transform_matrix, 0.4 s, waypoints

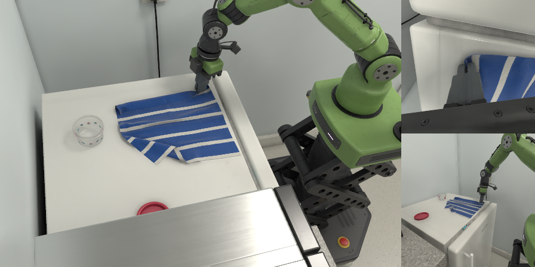R 454 -171 18, 10 0 -99, -35 94 -3, 3. Camera 744 668 882, -22 -59 -78, -96 26 7
matrix: -0.933 -0.345 0.104 0.454 -0.347 0.938 0.002 -0.171 -0.098 -0.034 -0.995 0.018; gripper: 0.003

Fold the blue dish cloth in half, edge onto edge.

matrix: -0.933 -0.345 0.104 0.454 -0.347 0.938 0.002 -0.170 -0.098 -0.034 -0.995 0.017; gripper: 0.016
